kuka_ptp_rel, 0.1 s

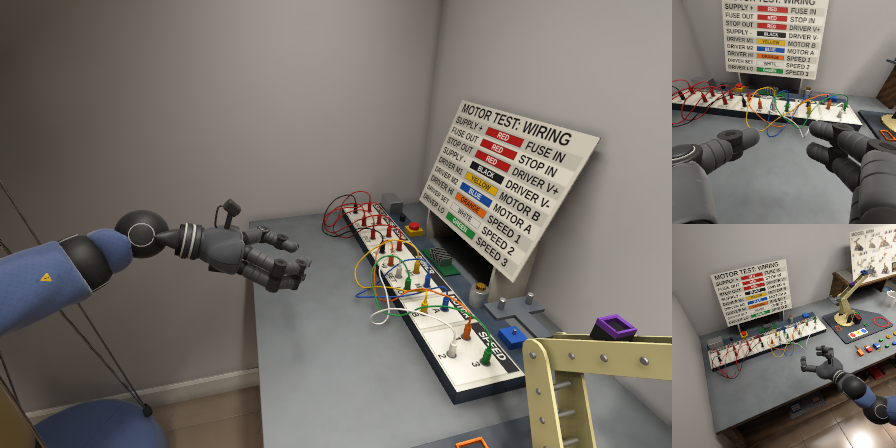R joints -3 44 -43 120 42 -40 116, 688 -295 166, 93 -6 -37, -6 -100 0, 59, tips 0 -42 168, 15 40 169, -15 40 169. Torso joints 934. Base. Camera 543 -840 538, 34 81 -47, 92 -39 0

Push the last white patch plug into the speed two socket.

END
